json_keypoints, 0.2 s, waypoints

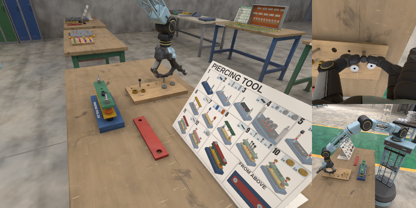R 802 -427 59, 0 0 -100, 54 -84 0, 16, tips 0 -22 158, 30 124 157, 0 18 161, -30 124 157. Base. Camera -144 -483 471, 84 9 -54, 12 -99 1
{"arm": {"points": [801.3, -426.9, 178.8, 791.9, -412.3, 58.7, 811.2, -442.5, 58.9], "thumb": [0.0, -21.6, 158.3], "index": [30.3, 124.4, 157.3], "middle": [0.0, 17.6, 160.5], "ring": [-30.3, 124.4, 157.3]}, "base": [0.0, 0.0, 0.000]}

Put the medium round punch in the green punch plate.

{"arm": {"points": [801.3, -426.9, 178.8, 796.2, -419.0, 58.8, 807.0, -435.8, 58.9], "thumb": [0.0, -18.3, 155.5], "index": [30.3, 117.1, 163.6], "middle": [0.0, 10.5, 156.0], "ring": [-30.3, 117.1, 163.6]}}
